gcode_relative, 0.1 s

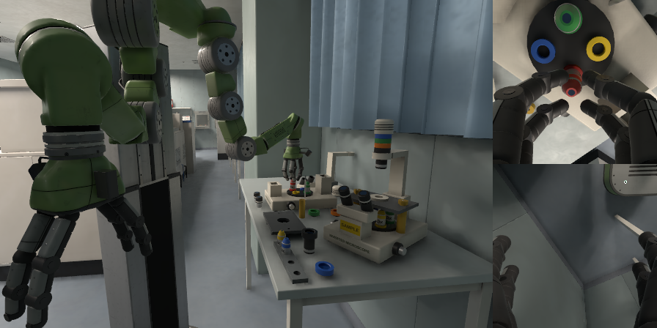R 232 -446 1007, 0 0 -100, 0 100 0, 126, tips 18 -74 147, 18 74 147, -18 74 147, -18 -74 147. L 281 524 921, 0 0 -100, -35 -94 0, 13, tips 18 14 146, 18 -14 147, -18 -14 146, -18 14 147. Base. Camera 530 -648 1195, -38 91 -17, 93 38 -2

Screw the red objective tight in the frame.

T2 G91 G1 X-0.1 Y1.1 Z-5.8 A0.0 B0.0 C0.0 S3.9
T2 M100 (thumb) 0.0 -1.2 0.0
T2 M100 (index) 0.0 1.2 0.0
T2 M100 (middle) 0.0 1.0 0.0
T2 M100 (ring) 0.0 -1.0 0.0
